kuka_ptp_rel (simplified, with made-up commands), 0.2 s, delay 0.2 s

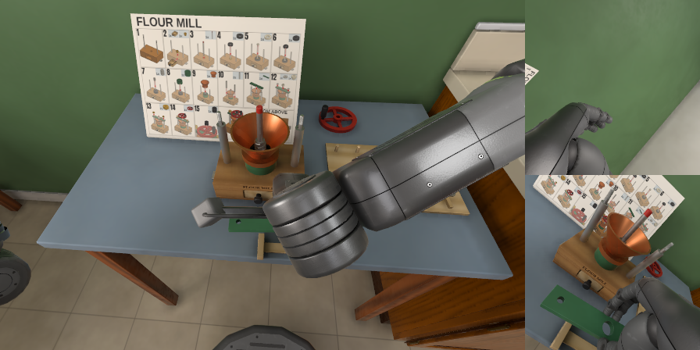R joints 114 17 -101 137 -116 93 -59, 339 -14 902, 0 0 -100, 100 0 0, 26, tips 15 24 124, 24 65 126, 7 66 125, -10 43 56, -22 42 51. L joints -36 50 26 133 -103 -58 -41, 308 441 1122, 0 0 100, -97 -26 0, 96, tips 15 11 123, 21 -104 125, 4 -105 125, -12 -105 122, -28 -103 103. Torso joints 213. Base. Head 4 45. Camera 131 7 1292, 62 4 -79, 6 -100 -1

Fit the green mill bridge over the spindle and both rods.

R: PTP_REL {A1 1.96, A2 0.07, A3 2.54, A4 -4.96, A5 3.27, A6 -0.42, A7 -5.34}
R: GRIP(11.4)
